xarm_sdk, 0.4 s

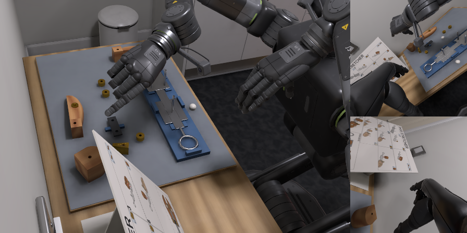R 619 51 200, 72 8 -68, 32 84 44, 71, tips 15 -12 123, 15 104 124, 6 44 74, -10 40 66, -21 39 60. L 310 106 209, 0 0 -100, -100 0 0, 96, tips 15 12 123, 21 -106 124, 4 -106 125, -13 -107 122, -28 -104 102. Camera 715 605 718, -27 -66 -70, -95 30 9
right.set_servo_cartesian([619.3, 51.3, 199.6, 147.2, 35.5, 138.4])
right.set_gripper_position(630)
right.move_thumb(15.1, -12.3, 123.0)
right.move_index(15.3, 104.0, 124.3)
right.move_middle(6.0, 43.6, 74.4)
right.move_ring(-9.8, 40.2, 66.3)
right.move_little(-21.0, 39.4, 59.8)
left.set_servo_cartesian([310.1, 106.5, 208.8, 180.0, 0.0, -89.9])
left.set_gripper_position(850)
left.move_thumb(15.1, 12.0, 123.1)
left.move_index(21.1, -105.7, 124.2)
left.move_middle(4.0, -106.2, 125.3)
left.move_ring(-12.5, -106.9, 121.5)
left.move_little(-28.1, -104.4, 102.2)

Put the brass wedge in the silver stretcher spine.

right.set_servo_cartesian([601.5, 19.3, 167.5, 164.1, 9.2, 111.8])
right.set_gripper_position(631)
right.move_thumb(14.9, -12.0, 123.1)
right.move_index(15.3, 105.4, 124.1)
right.move_middle(6.0, 43.6, 74.3)
right.move_ring(-9.8, 40.5, 66.3)
right.move_little(-21.0, 39.4, 60.4)
left.set_servo_cartesian([310.3, 106.7, 208.4, 180.0, 0.0, -89.9])
